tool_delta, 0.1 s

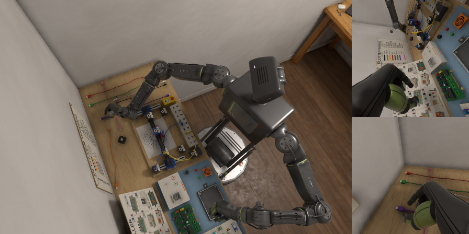R -378 1381 575, -59 77 -24, -38 0 92, 9, tips 15 30 124, 15 64 126, 7 43 75, -10 40 66, -21 39 59. L 207 1178 6, -51 75 -43, 64 0 -77, 12, tips 15 -28 125, 15 -66 126, 7 -43 74, -10 -40 66, -21 -39 60. Base. Camera 1424, 3 92 38, 100 -3 0

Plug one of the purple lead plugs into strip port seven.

R501501504500500500499t500500500i500500500m500500500l499500500 L500500500t500500500i500500500m499500499r500499499l499500499 B500500500
